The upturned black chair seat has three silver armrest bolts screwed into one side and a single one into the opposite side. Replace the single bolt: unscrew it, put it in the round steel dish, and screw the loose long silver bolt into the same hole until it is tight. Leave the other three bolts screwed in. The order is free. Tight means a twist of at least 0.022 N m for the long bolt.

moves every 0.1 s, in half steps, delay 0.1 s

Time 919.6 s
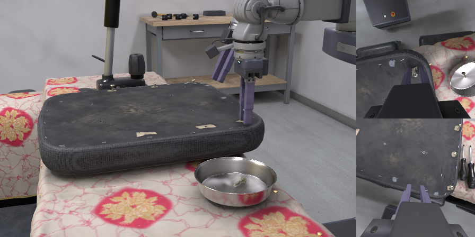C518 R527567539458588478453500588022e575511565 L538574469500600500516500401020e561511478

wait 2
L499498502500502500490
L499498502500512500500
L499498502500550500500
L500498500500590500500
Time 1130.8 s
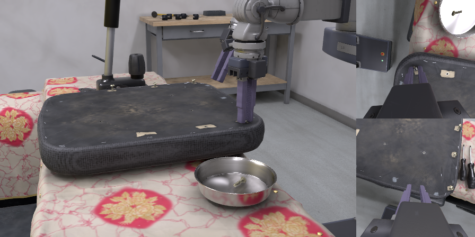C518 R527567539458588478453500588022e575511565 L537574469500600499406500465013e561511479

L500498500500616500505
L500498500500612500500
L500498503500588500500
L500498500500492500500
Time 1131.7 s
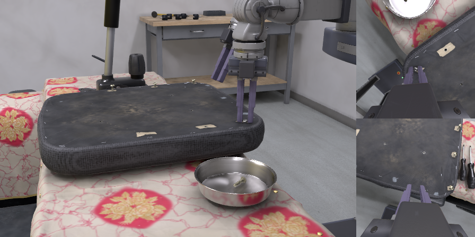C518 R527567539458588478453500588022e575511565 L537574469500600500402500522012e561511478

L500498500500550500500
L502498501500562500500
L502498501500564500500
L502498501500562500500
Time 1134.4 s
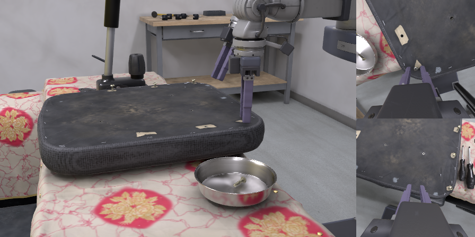C518 R527564539458588478453500588022e575508565 L537571469499600500499500600026e561508478

R502440501e508454503 L502440501e500454503
R500440500e508454503 L500440500e499454502
R500442500e503454502 L500438500e499454502
R500444500e502454501 L500440500e499454502
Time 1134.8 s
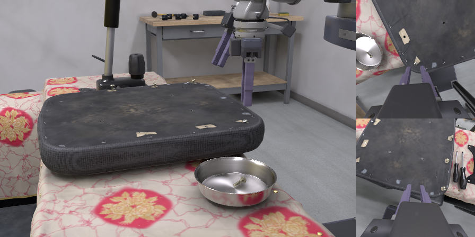C518 R527553539457587477453500588022e576498565 L538561469499600500499500600026e561498478

R500446500e500454500 L500442500e499454502
R502454501e494454498 L500450500e499454502
R502468501e494466498 L502464501e499466502
hold
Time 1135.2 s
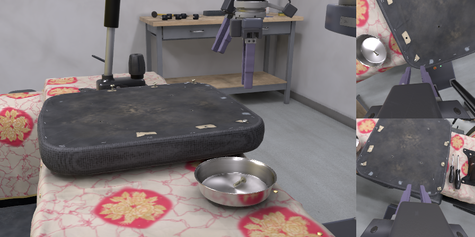C518 R527544539458588478453500588022e575489565 L538552469499600500499500600026e561489478

hold
hold
hold
hold
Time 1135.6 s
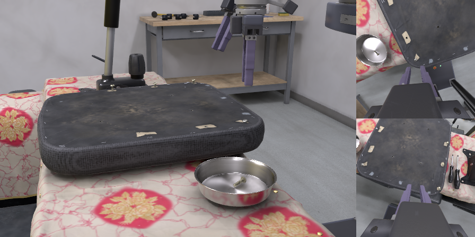C518 R527544539458588478453500588022e575489565 L538552469499600500499500600026e561489478

hold
hold
hold
R500498500 L500498500
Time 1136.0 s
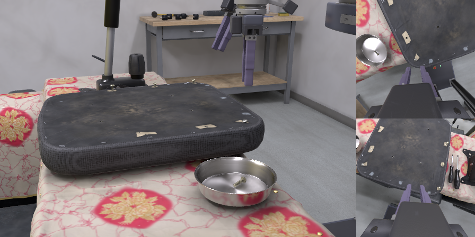C518 R527544539458588478453500588022e575489565 L538552469499600500499500600026e561489478

hold
hold
hold
hold
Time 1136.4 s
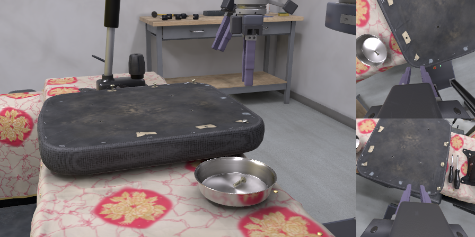C518 R527544539458588478453500588022e575489565 L538552469499600500499500600026e561489478

done
